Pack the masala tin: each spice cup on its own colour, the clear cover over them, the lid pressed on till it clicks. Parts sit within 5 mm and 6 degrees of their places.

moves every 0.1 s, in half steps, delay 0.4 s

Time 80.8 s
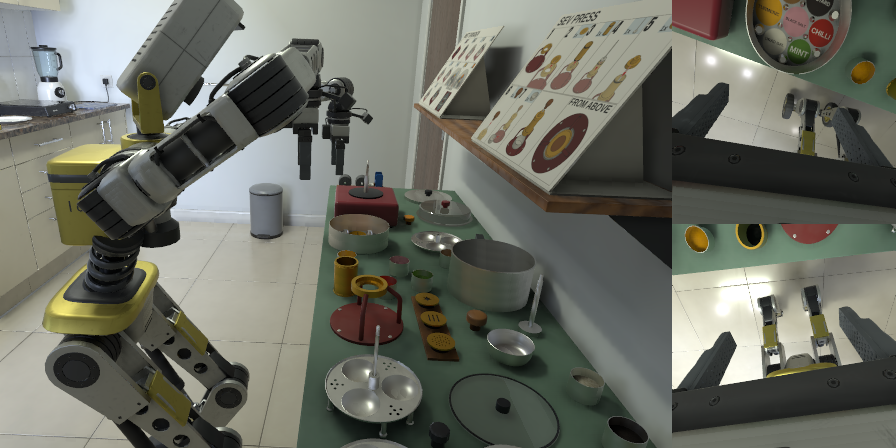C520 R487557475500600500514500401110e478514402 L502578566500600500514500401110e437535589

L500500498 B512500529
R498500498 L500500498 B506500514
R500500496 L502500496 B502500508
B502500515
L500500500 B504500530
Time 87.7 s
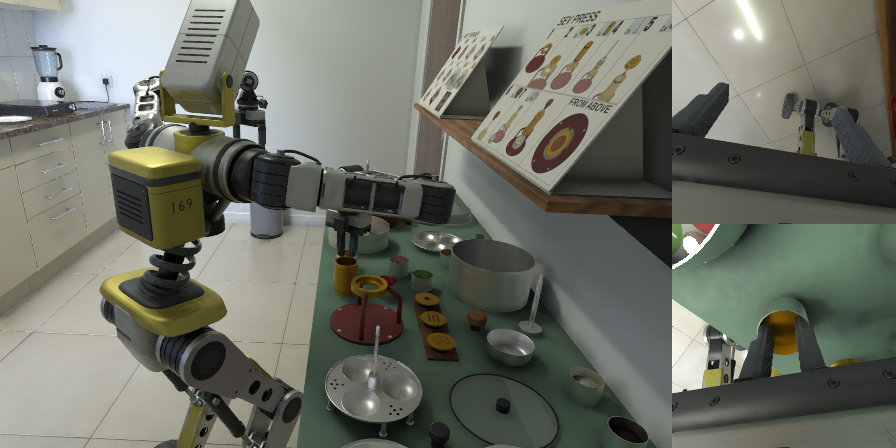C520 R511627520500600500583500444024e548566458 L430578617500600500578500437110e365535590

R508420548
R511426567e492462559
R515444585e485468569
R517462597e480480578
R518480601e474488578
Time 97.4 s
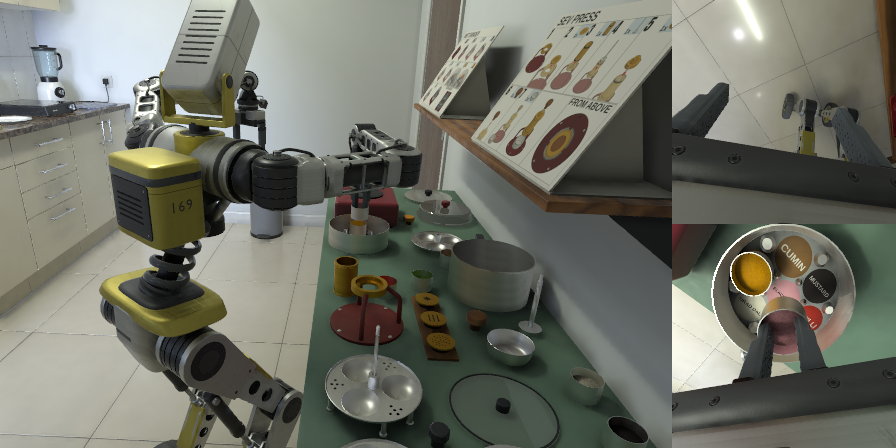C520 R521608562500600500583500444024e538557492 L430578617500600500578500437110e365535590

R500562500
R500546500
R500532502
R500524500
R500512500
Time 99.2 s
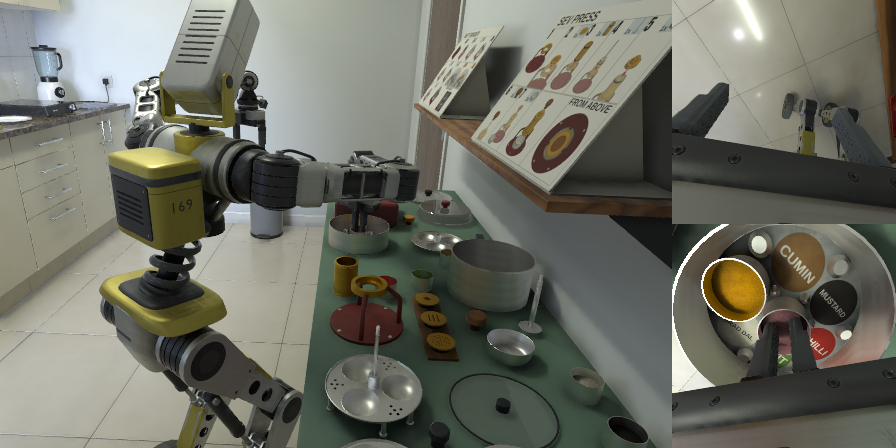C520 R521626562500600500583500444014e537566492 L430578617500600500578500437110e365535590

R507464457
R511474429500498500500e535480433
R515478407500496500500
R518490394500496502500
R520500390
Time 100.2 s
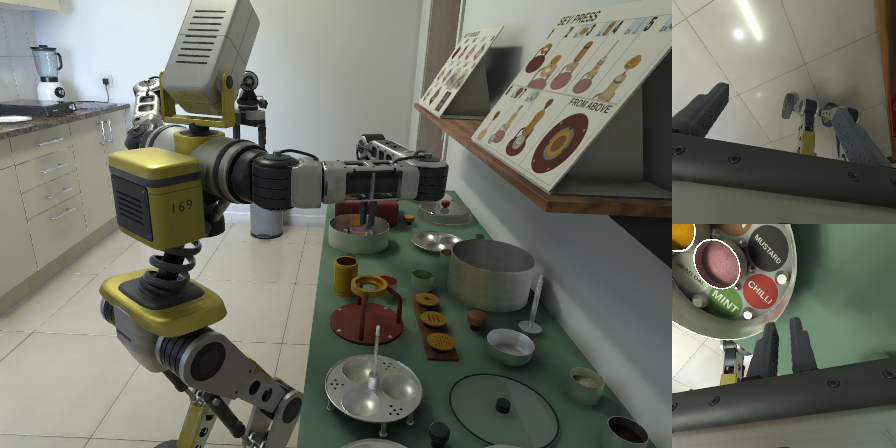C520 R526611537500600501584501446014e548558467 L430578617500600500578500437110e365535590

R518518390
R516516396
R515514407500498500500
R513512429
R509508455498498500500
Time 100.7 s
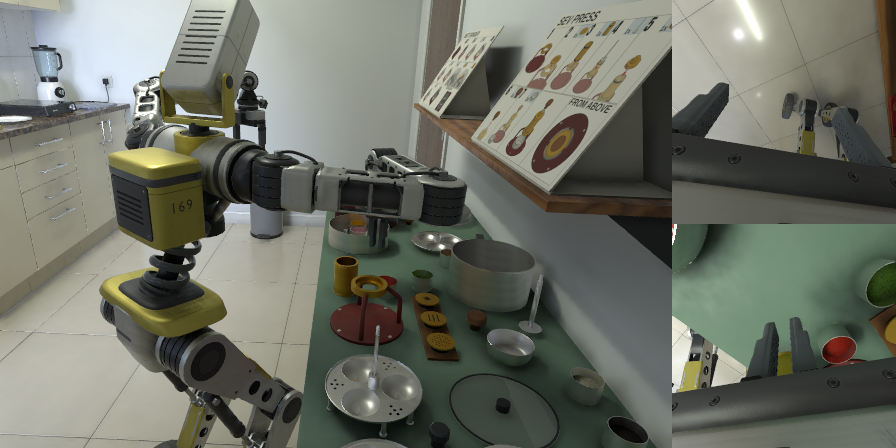C520 R530614507500600500586500450014e547559437 L430578617500600500578500437110e365535590

R504504480
hold
hold
hold
R500508500
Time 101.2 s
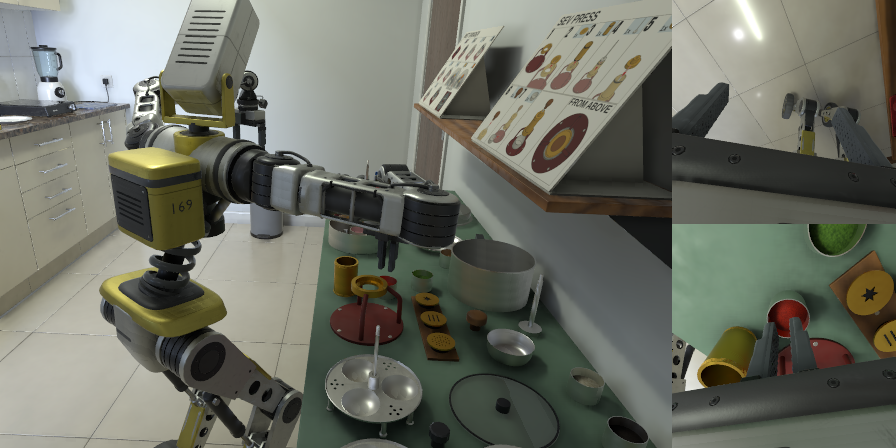C520 R534617485500600501587500451014e538558413 L430578617500600500578500437110e365535590

R500520500
R500534500
R500542500
R500536500
R500524500
hold
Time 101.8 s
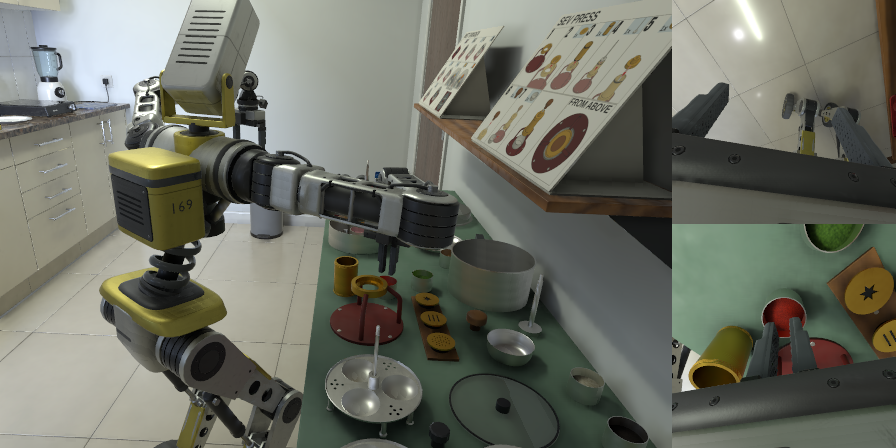C520 R534620485500600500587500452014e538559413 L430578617500600500578500437110e365535590

R500502500500500500515
hold
R500498502
hold
R500498500
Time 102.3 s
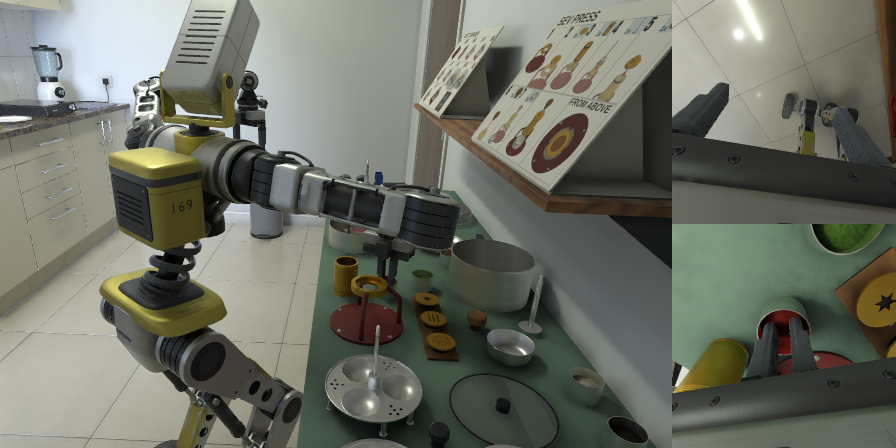C520 R534627485500600500587500452014e538560414 L430578617500600500578500437110e365535590

hold
hold
R500486500
R498470504
R496454520502502500500
R493446541500506500500
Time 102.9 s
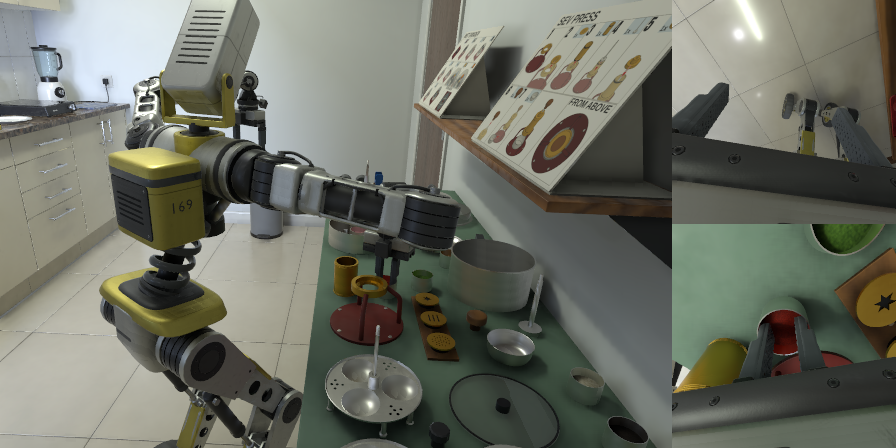C520 R534627485500600500587500452024e538560414 L430578617500600500578500437110e365535590

R489448567500510500500e535494570
R483454588500510500500e541492597
R480460600500512500500e541488611
R478466604500514502500e529492616
R478468606500514500500
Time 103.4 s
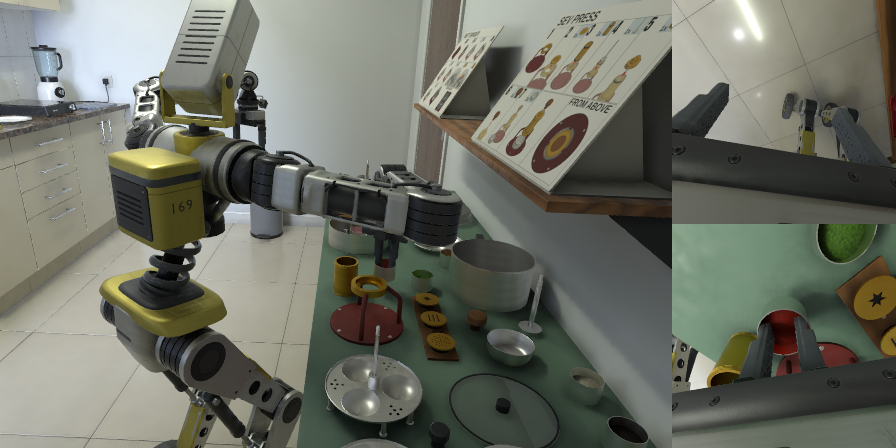C520 R533617491500600500586500449024e540559417 L430578617500600500578500437110e365535590

R478472604500514500500
R476478606500514500500
R478486606502512500500
R480498602502510500500
R481510594502508500500
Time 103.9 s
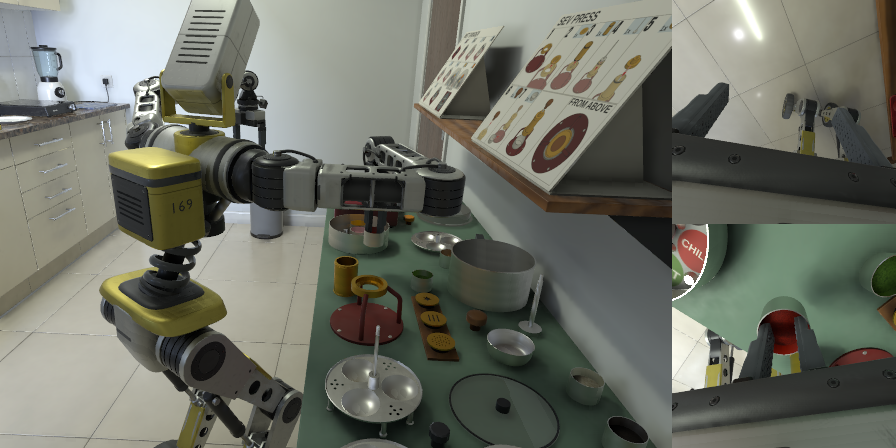C520 R527607518500600500579500439024e549557446 L430578617500600500578500437110e365535590

R485516569502506500500
R491514543
R497508518
R500504504500500500500
hold
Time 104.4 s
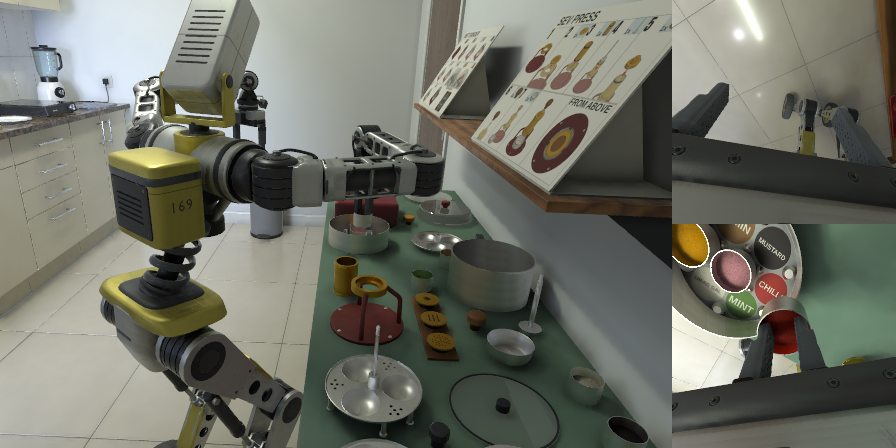C520 R521606545500600500573500431024e546556475 L430578617500600500578500437110e365535590

hold
R500500500
hold
R500506500
R500520500
R500542500
R500564500
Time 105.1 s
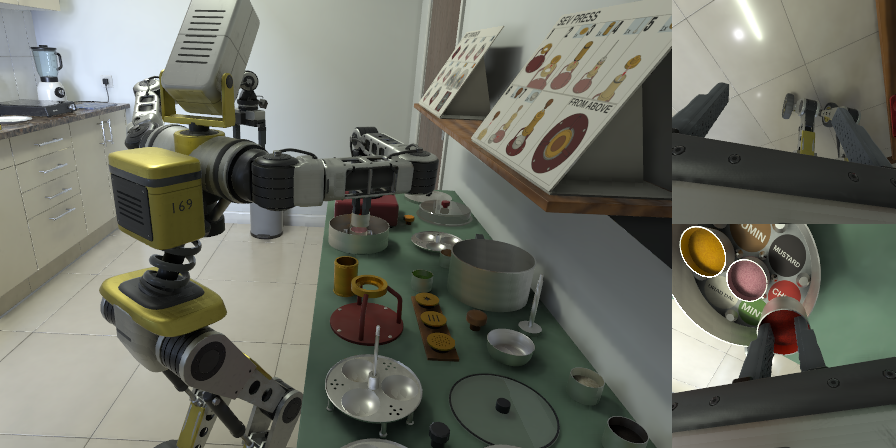C520 R521608548500600500572500431024e544557480 L430578617500600500578500437110e365535590

R502568500
R500554500
R500538500
R500528500
R500518502
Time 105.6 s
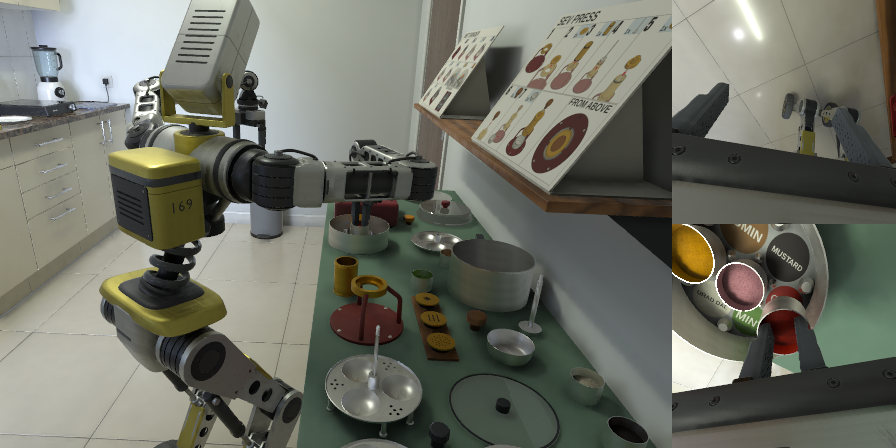C520 R521618548500600500572500431024e544561480 L430578617500600500578500437110e365535590

R500508500
hold
R500502500500500500490
hold
R500500500
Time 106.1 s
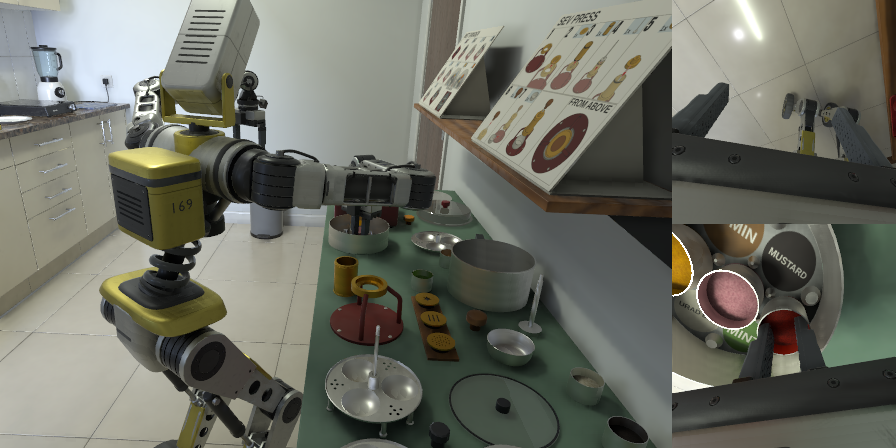C520 R521626548500600500572500431024e543566480 L430578617500600500578500437110e365535590

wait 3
R500486500
R500470500
R500452500
R502444498500502500500e504464498
R509450485500506500500e509470481
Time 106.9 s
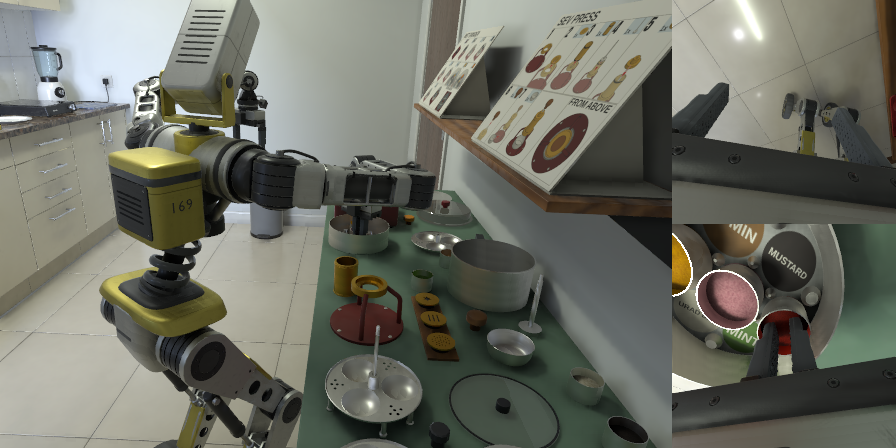C520 R521627548500600500572500431014e543566480 L430578617500600500578500437110e365535590

R520462468500510500500
R538474443500518500500
R552482422500526500500
R559494411500534500500
R561504411500536500500
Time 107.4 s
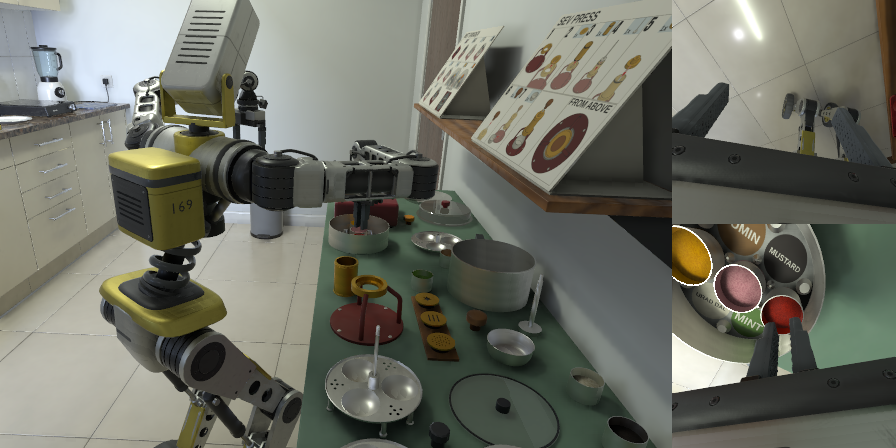C520 R522615547500600500571500429014e545560478 L430578618500600500578500437110e365535590

R559512411498538500500
R559514411498538500500
R559516411500538500500
R559518411500536500500
R558518415498532500500
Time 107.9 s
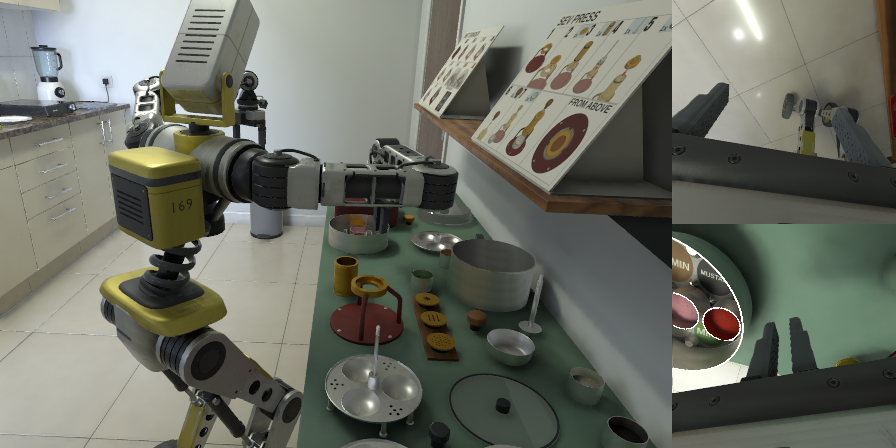C520 R535611527500600501551501414014e549558456 L430578617500600500578500437110e365535590

R554516424498526500500
R540512443500516500500
R525508464500510500500
R511504483
hold
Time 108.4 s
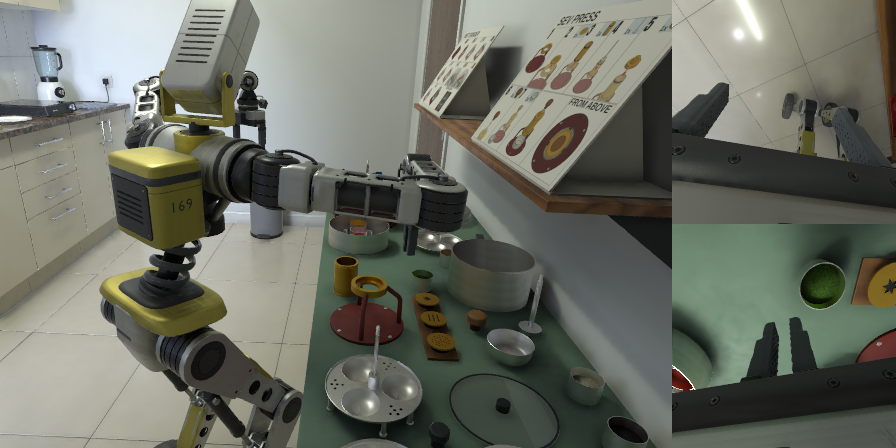C520 R551616503500600500519500402014e546559431 L430578617500600500578500437110e365535590

R500500500
hold
hold
R500508502
R500520502
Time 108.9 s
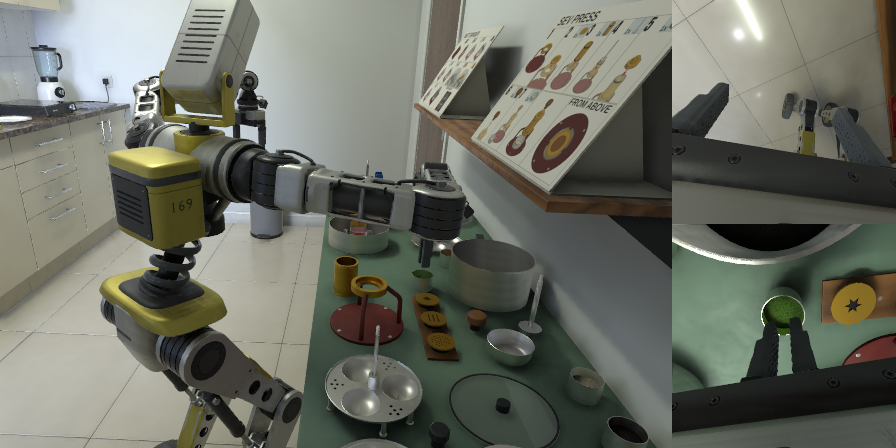C520 R557618494500600500510500401014e543559424 L430578617500600500578500437110e365535590

R500534502
R500542502
R500536500
R500524500
R500512500
R500502500500500500515
hold
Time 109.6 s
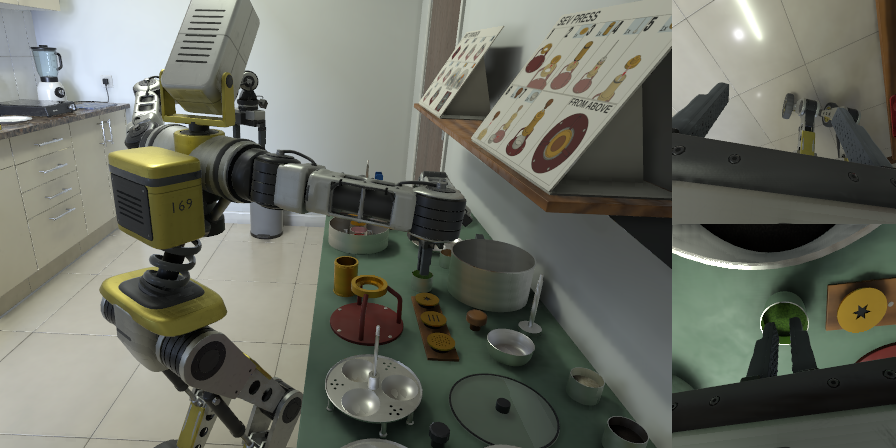C520 R557624495500600500510500401014e544561425 L430578617500600500578500437110e365535590

hold
R500498500
hold
hold
hold
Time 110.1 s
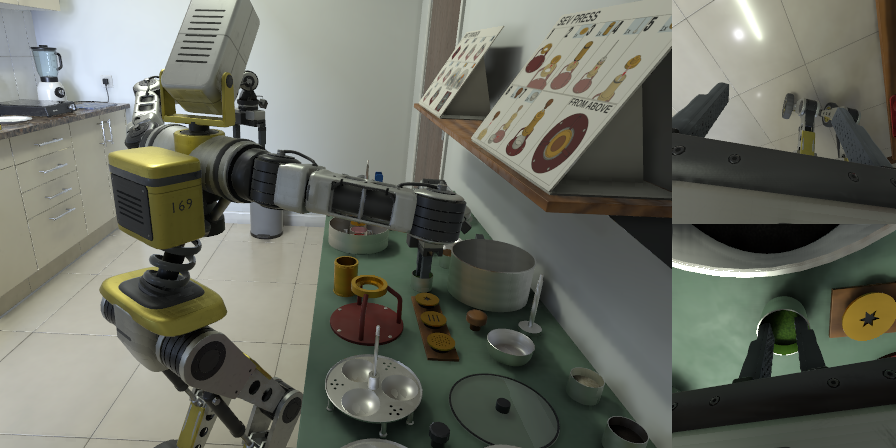C520 R557627495500600500511500401024e544561425 L430578617500600500578500437110e365535590

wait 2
R500484500
R498470504
R487456517500504500500
R472450532500506500500e510486523
R456450554500508500500e517484545
R441454571500512500500
R434460579500514500500
